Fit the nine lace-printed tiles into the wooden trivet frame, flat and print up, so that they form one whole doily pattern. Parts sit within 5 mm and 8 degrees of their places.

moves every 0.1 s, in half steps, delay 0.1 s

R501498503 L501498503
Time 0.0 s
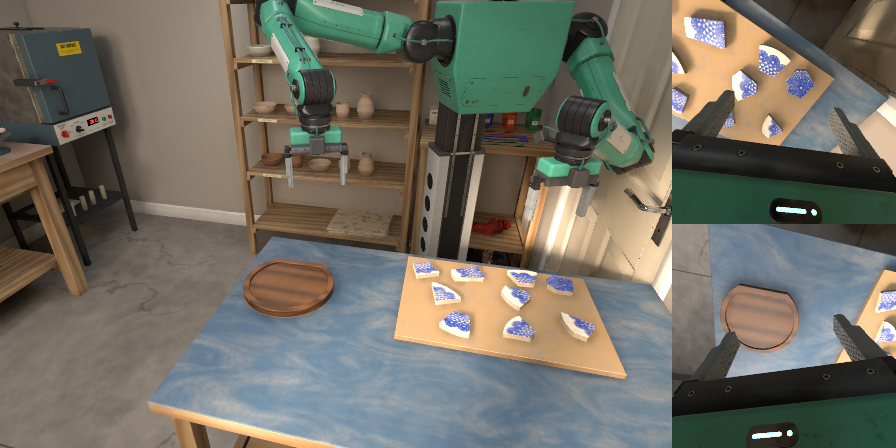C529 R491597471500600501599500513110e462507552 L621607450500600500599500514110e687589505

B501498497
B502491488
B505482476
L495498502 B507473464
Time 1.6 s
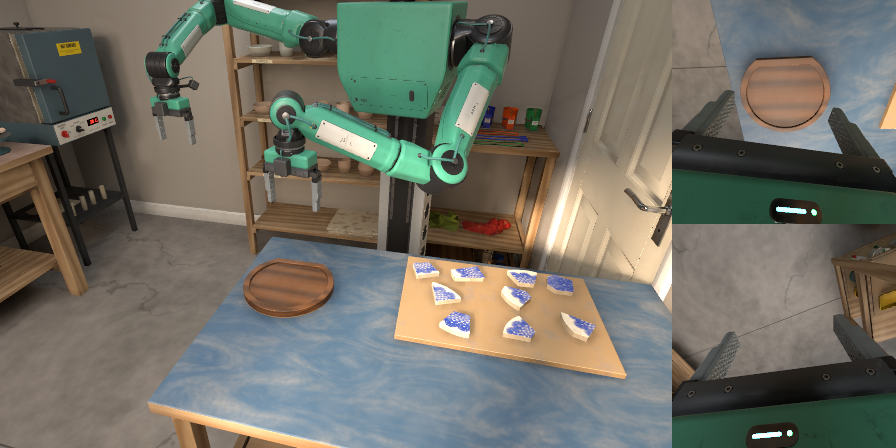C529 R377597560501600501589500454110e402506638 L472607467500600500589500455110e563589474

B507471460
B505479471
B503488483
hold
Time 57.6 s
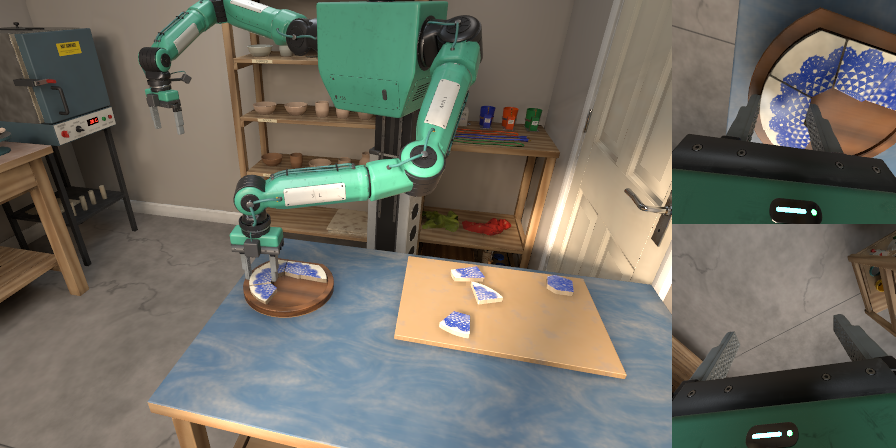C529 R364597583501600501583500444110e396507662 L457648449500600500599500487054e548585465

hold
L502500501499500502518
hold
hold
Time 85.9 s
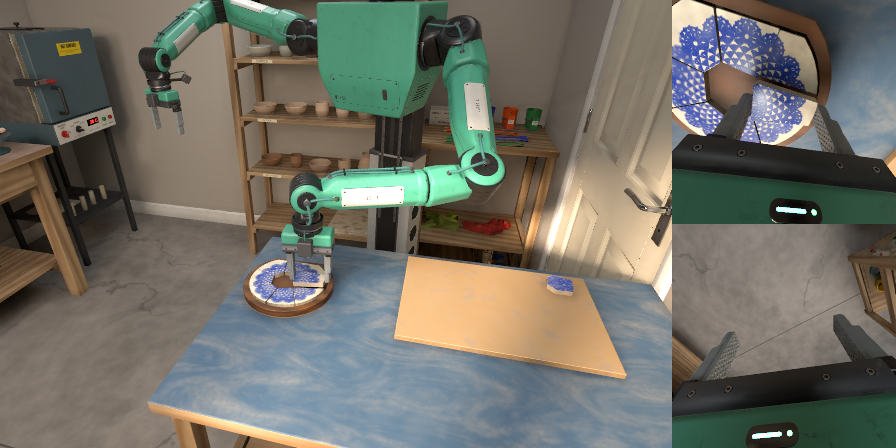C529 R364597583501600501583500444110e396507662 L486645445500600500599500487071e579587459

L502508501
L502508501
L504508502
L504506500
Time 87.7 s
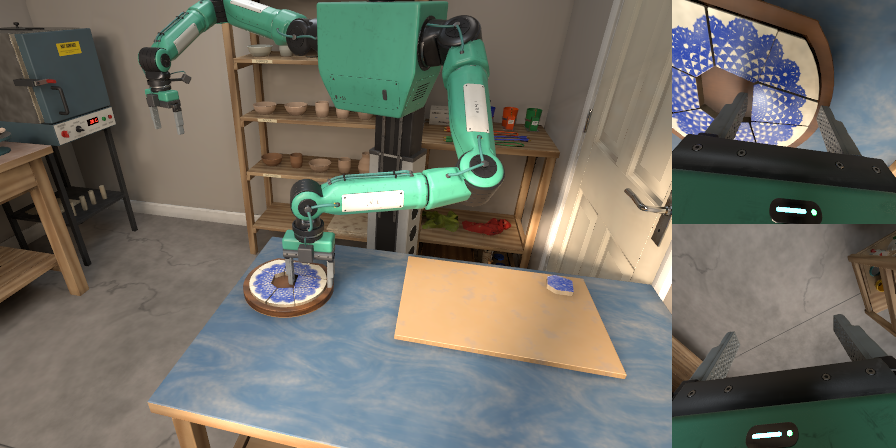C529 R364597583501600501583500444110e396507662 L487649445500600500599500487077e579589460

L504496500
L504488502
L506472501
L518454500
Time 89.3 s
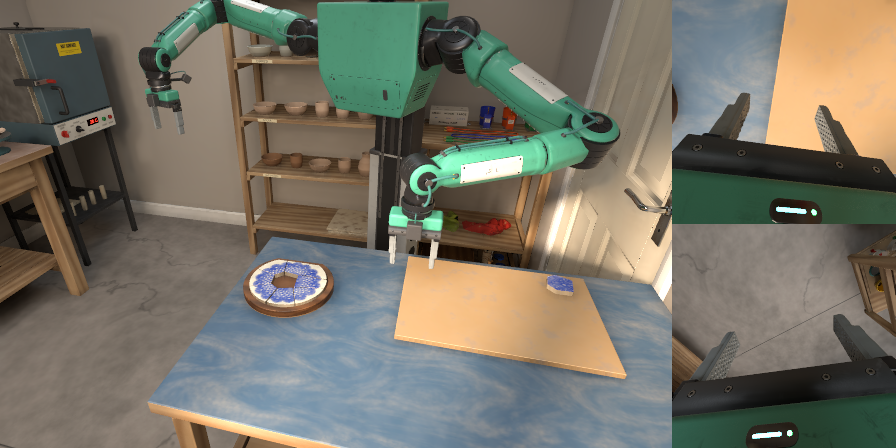C529 R364597583501600501583500444110e396507662 L548635444500600500597500476076e638567466

L627498501500506500500
L627498501500506500500
L625500500500506500500
L625500500500508500500
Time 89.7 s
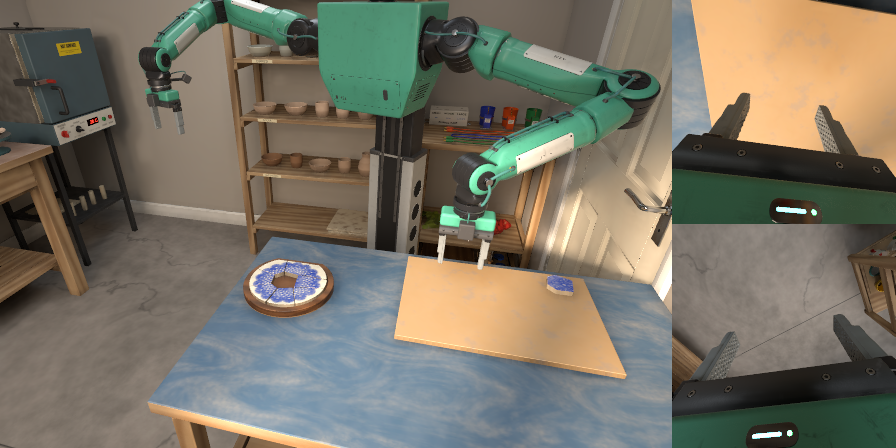C529 R364597583501600501583500444110e396507662 L575635444499600499596500472076e657547476

L627500501501508498500
L627502501501506498500
L624504502500506500500
L623504499500506500500e513430531
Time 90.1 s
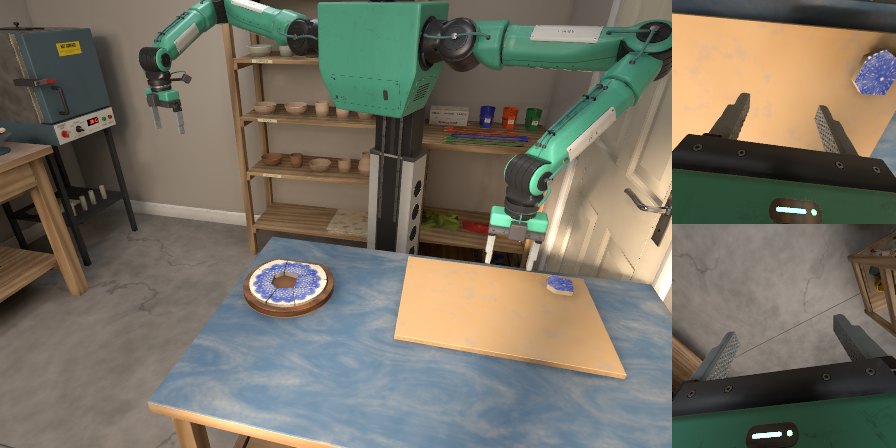C529 R364597583501600501583500444110e396508662 L602635444500600500594500467076e666525484

L614504499500506500500e509446527
L597502502500504500500e505460521
L571502502
L539500502500502500500
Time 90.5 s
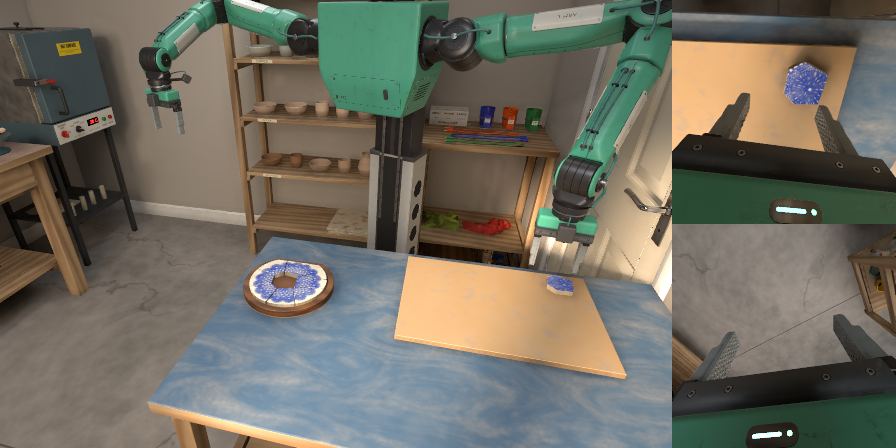C529 R364597583501600501583500444110e396508662 L627636444499600500593500463076e668512490

L517500502
hold
hold
hold
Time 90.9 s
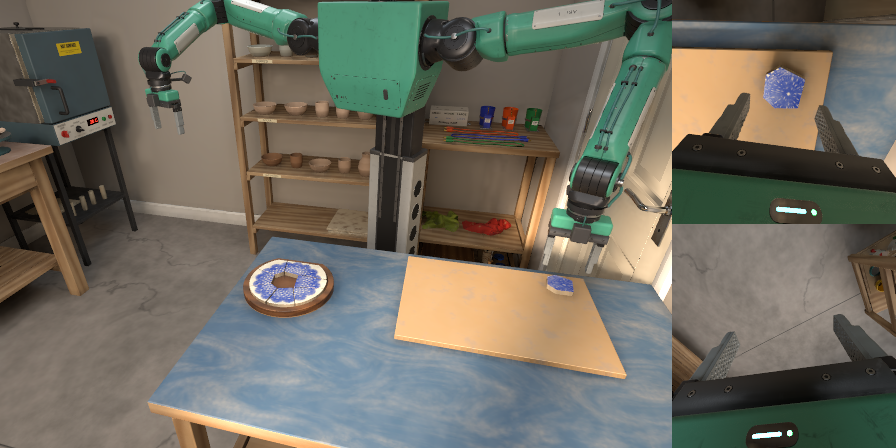C529 R364597583501600501583500444110e396508662 L632636444499600500593500462076e668510491

hold
hold
L498500504
hold
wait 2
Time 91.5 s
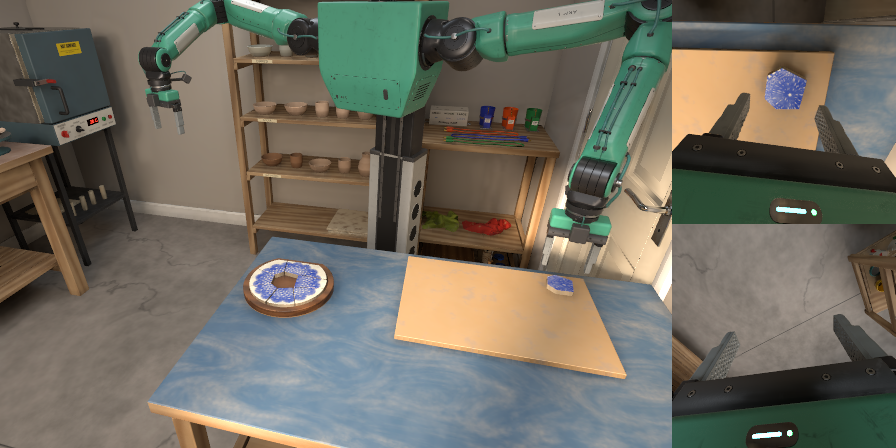C529 R364597583501600501583500444110e396508662 L632637444499600500593500462076e668510491

L502506501500500500492
L502516501
L501530503
L499540502
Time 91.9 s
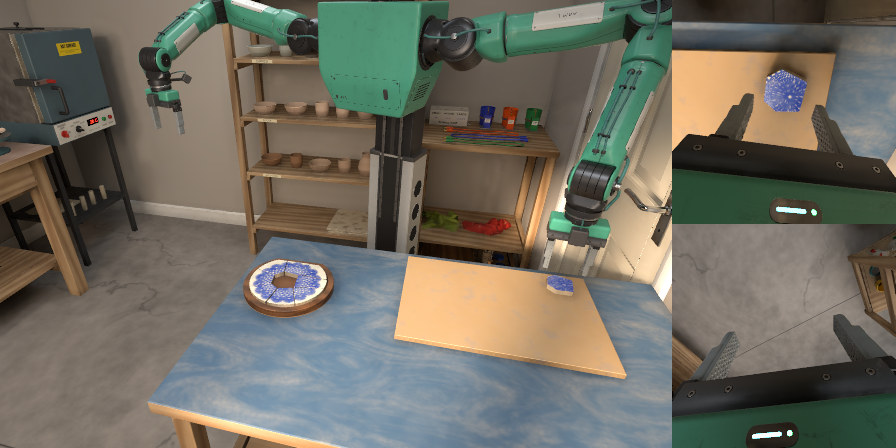C529 R364597583501600501583500444110e396508662 L632639444499600500593500462068e668511491

L499542502
L502536501
L501524503
L501510503
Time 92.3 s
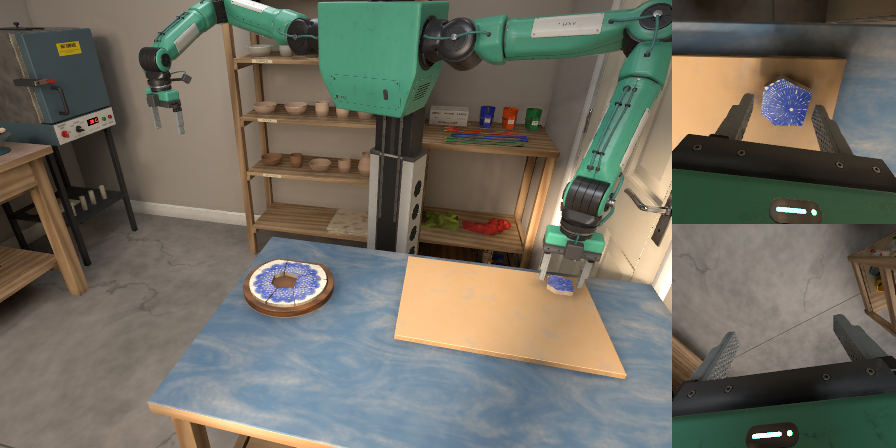C529 R364597583501600501583500444110e396508662 L632648444499600500593501462068e667518488

hold
hold
L502500501500500500480
hold
hold
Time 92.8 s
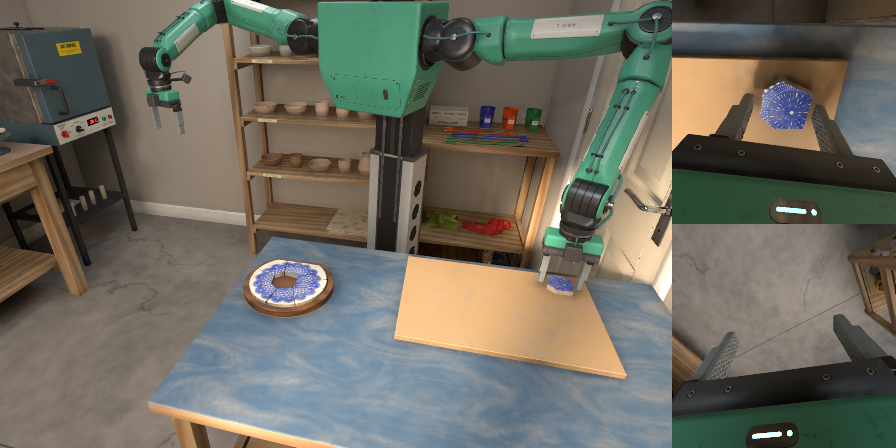C529 R364597583501600501583500444110e396507662 L632649444499600500593500462065e667519487

L499498502
hold
L502492501500500500493
L499482502500500500504
L490466502
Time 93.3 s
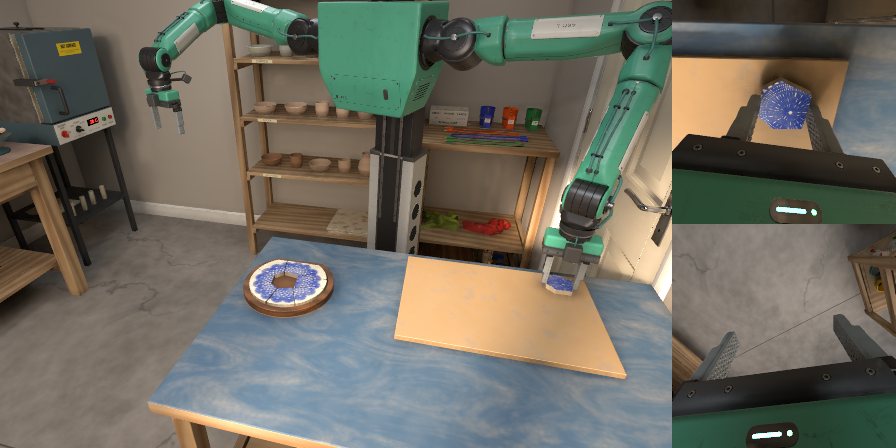C529 R364597583501600501583500444110e396508662 L632648444500600500593500462054e667519487

L477454502
L450456502500498500500
L420468503500496500500
L394482502500494500500
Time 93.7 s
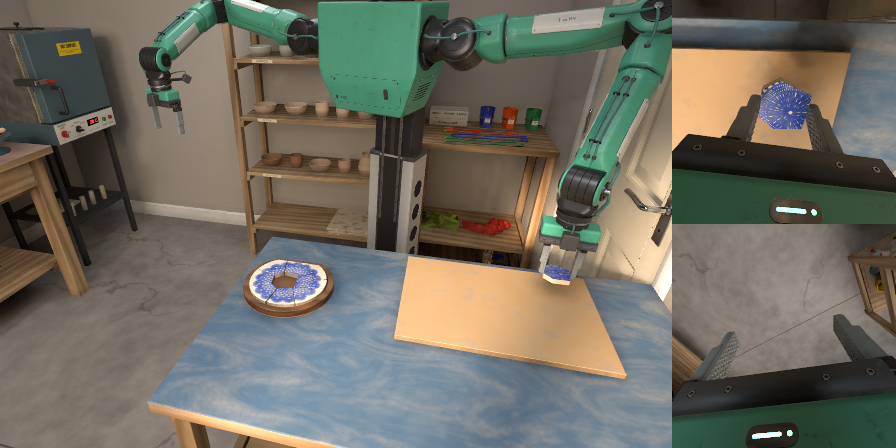C529 R364597583501600501583500444110e396507662 L626640444500600500593500463054e667515489

L380494502500494500500
L373498503499494502500
L373498503499494502500
L375500504500494500500
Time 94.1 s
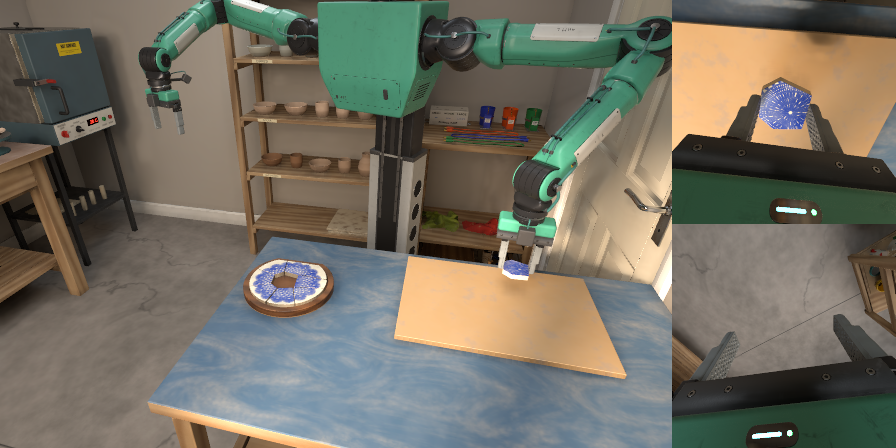C529 R364597583501600501583500444110e396508662 L601638445500600500594500467054e665528483

L375500504500494500500
L375498504499494502500
L373498503499494502500
L373498503499494502500e416592453
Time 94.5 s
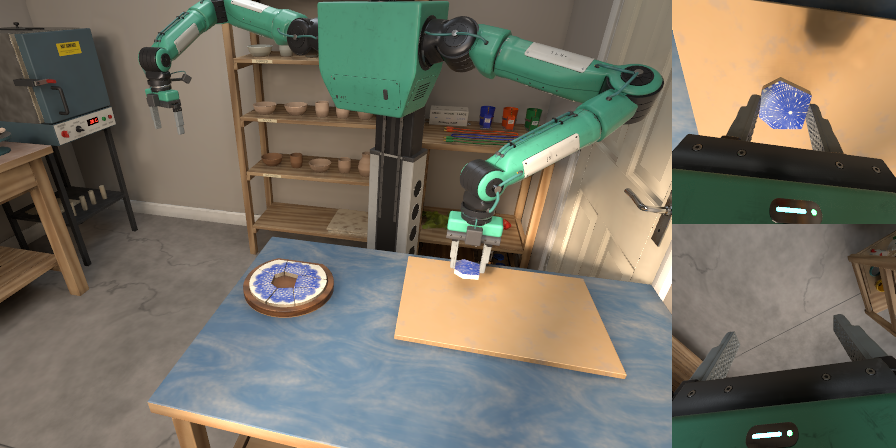C529 R364597583501600501583500444110e396507662 L570638445500600500596500472054e651556472

L375500504500494500500e404584454
L375498504500496500500e397578460
L375498504499494502500e391570463
L375498504499494502500
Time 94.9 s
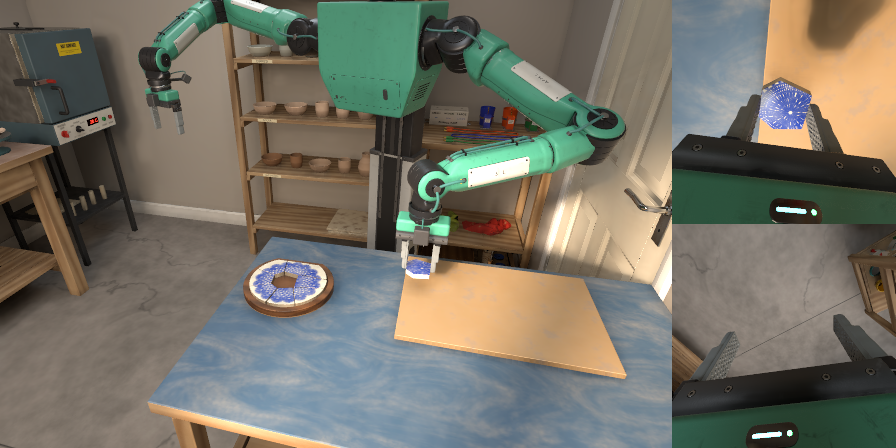C529 R364597583501600501583500444110e396507662 L542638446500600500597500476054e630573463

L377498505500494500500
L377502505500494500500
L375506504499494502500
L375508504499494502500
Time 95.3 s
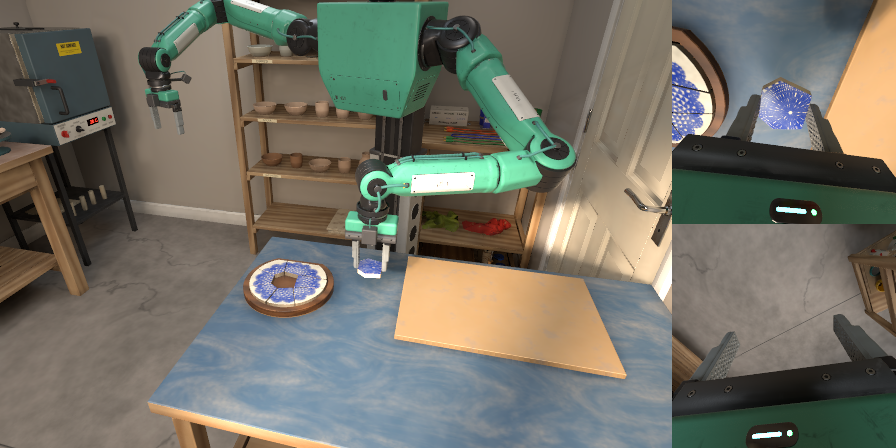C529 R364597583501600501583500444110e396507662 L518639446500600500598500480054e610581459

L377510503
L377512503499496502500e374512502
L382512503499494502500e377504505
L398510502499494502500
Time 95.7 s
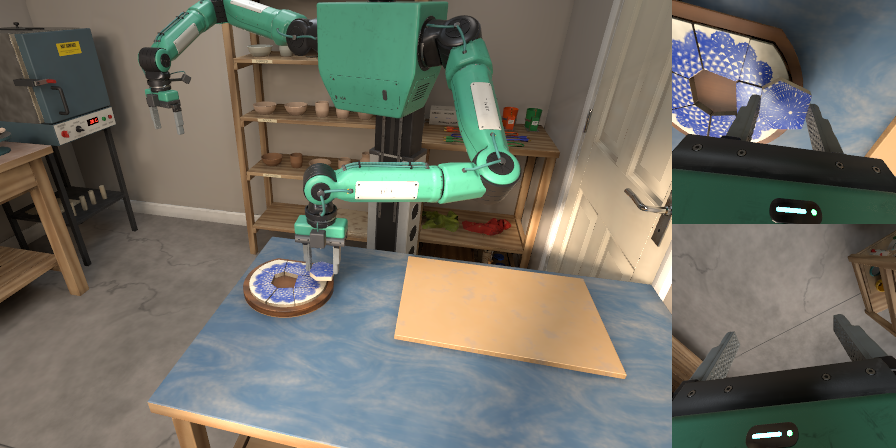C529 R364597583501600501583500444110e396507662 L490641447500600501599500484054e583587459

L418510503499496502500
L450506502
L479502501
L496498498
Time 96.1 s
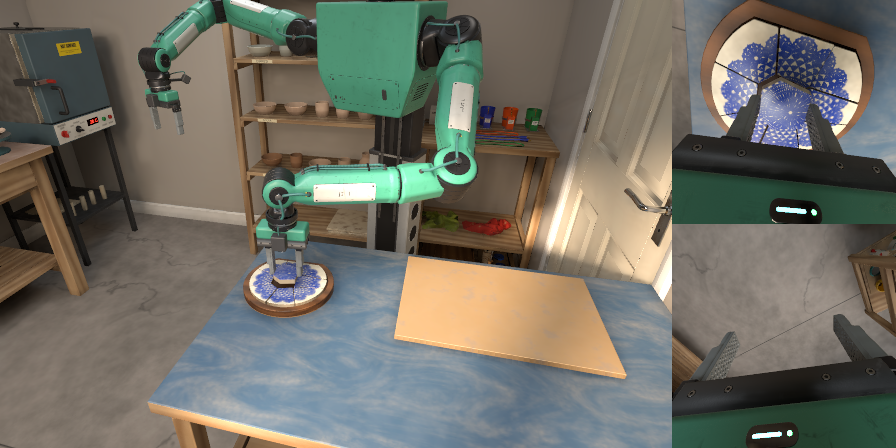C529 R364598583501600501583500444110e396507662 L471644448500600500599500487054e564587461

hold
hold
L502498501
hold
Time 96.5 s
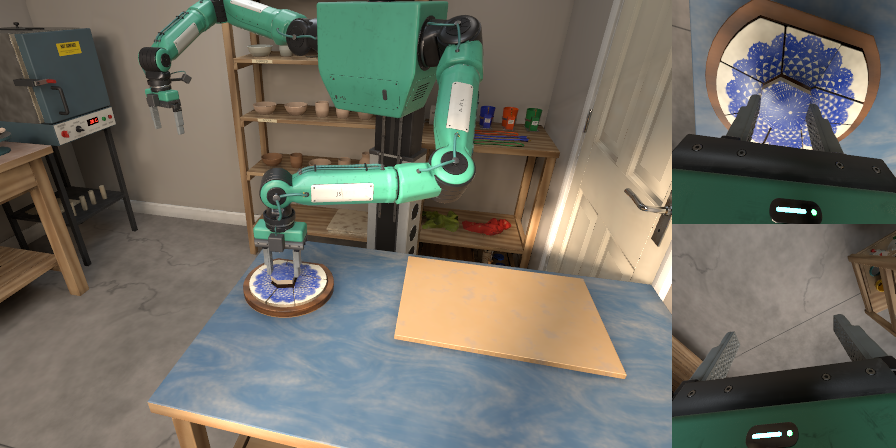C529 R364597583501600501583500444110e396507662 L471644447499600500599501487054e563587461

hold
L504498500
hold
L504498500
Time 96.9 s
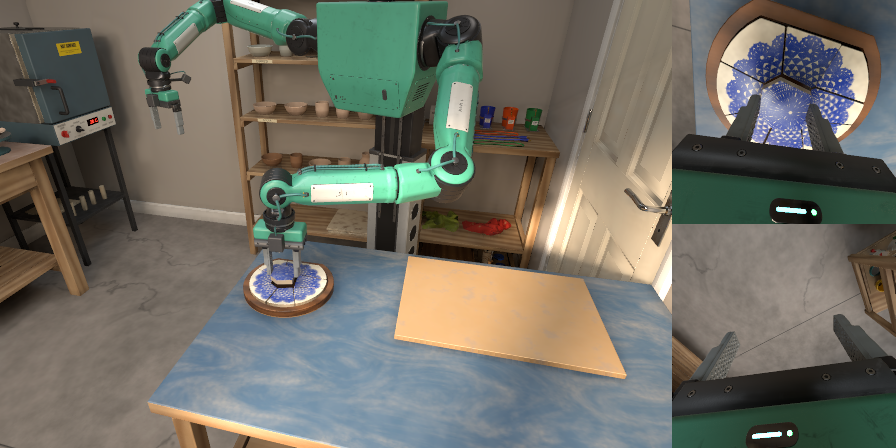C529 R364597583501600501583500444110e396507662 L471644447499600500599501487054e563587461

hold
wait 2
L504498502500498500500
L504502502
L504506502
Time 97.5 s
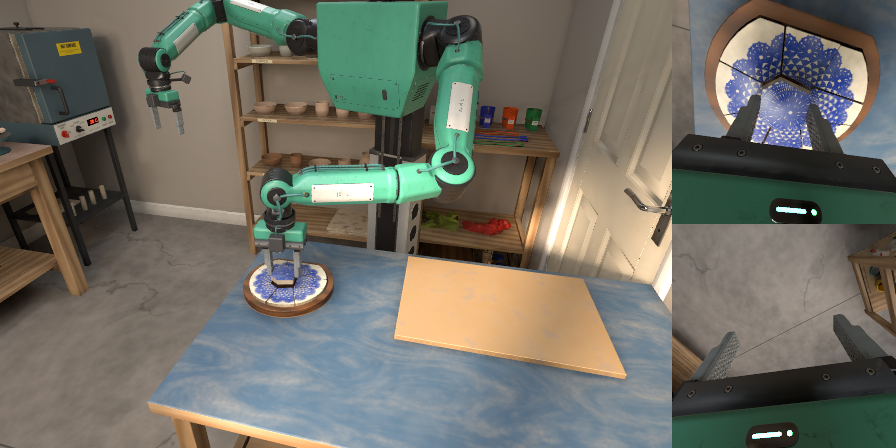C529 R364597583501600501583500444110e396507662 L471644447499600500599501488054e564587461

L504506502
L502506501
L502506501
L504506502
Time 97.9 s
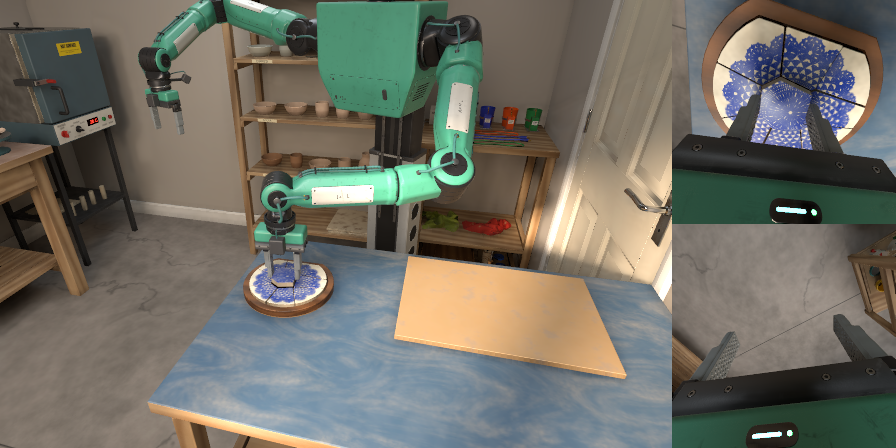C529 R364597583501600501583500444110e396507662 L471646447499600500599501488054e563588462

L504506500
L503504499
L502502501
L502500501
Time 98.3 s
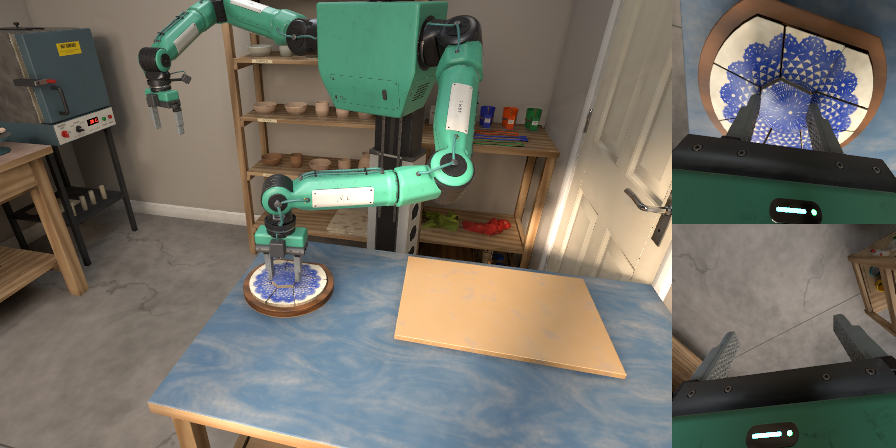C529 R364597583501600501583500444110e396507662 L471647447499600500599501488054e563588462

hold
hold
L504498502500500500514
hold
hold
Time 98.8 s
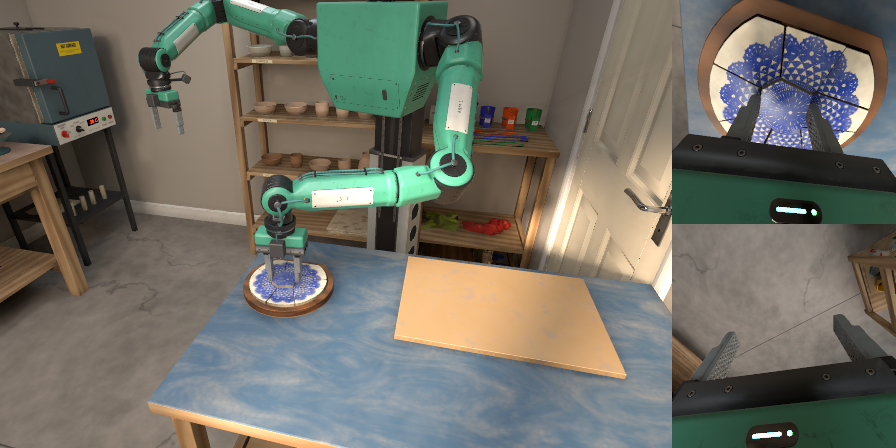C529 R364597583501600501583500444110e396507662 L471647447499600500599501488059e563588462

hold
L502498501
L502492501
L502482501
L504460504
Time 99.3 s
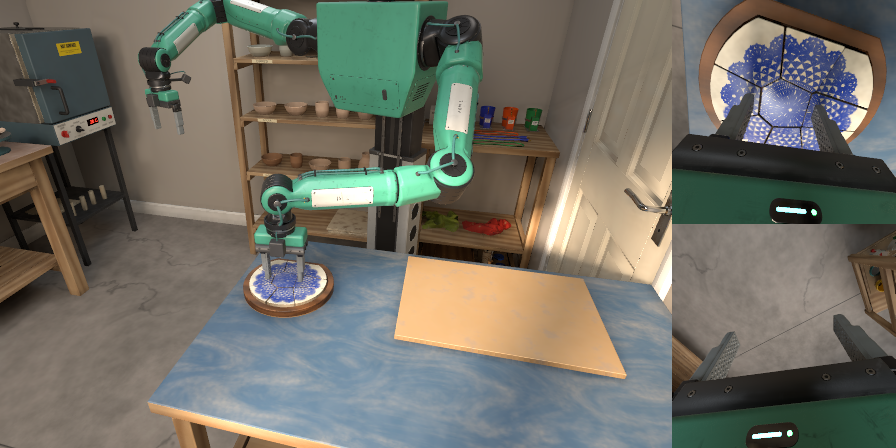C529 R364597583501600501583500444110e396507662 L471646447500600500599501488068e563588462

L504438511
L504422522e499476484
L506418532e499476484
L508420538e497480487
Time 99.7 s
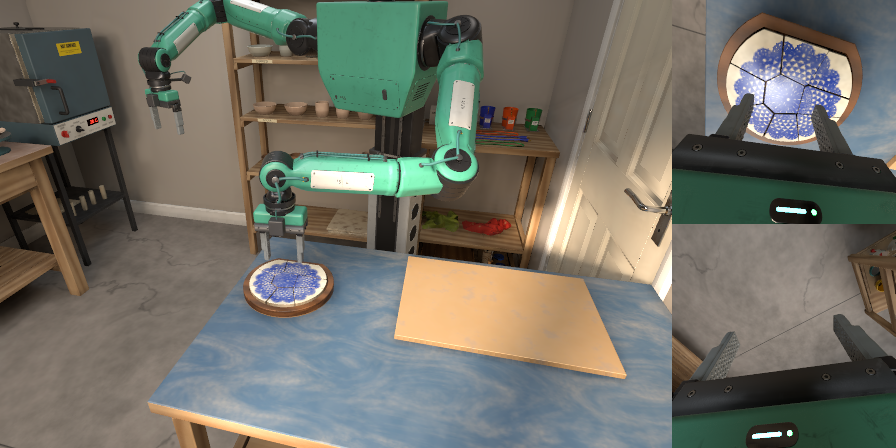C529 R364597583501600501583500444110e396507662 L471633451499600500599501488068e564585460

L505426534
L504446522
L505470512
L504486504
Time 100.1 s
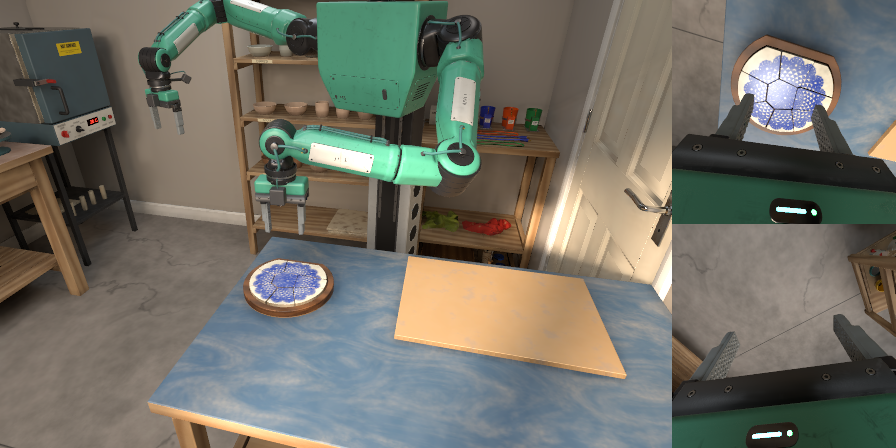C529 R364597583501600501583500444110e396507662 L472620457499600500599501488068e564582457

hold
hold
hold
hold
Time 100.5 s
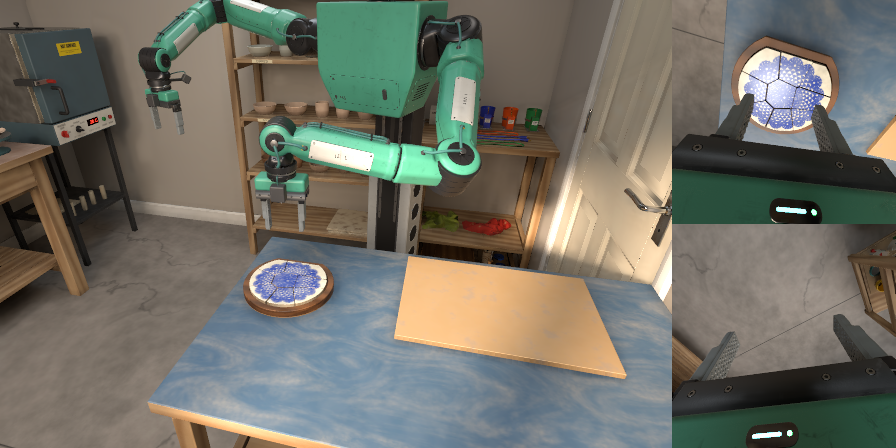C529 R364597583501600501583500444110e396507662 L472619457500600500599500488068e564581457

hold
hold
hold
hold
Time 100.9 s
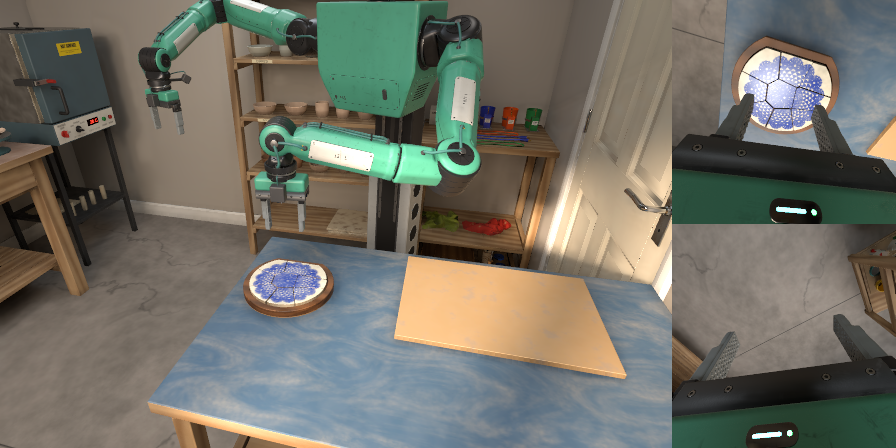C529 R364597583501600501583500444110e396507662 L472619457500600500599500488068e564581457

hold
hold
hold
hold
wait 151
done
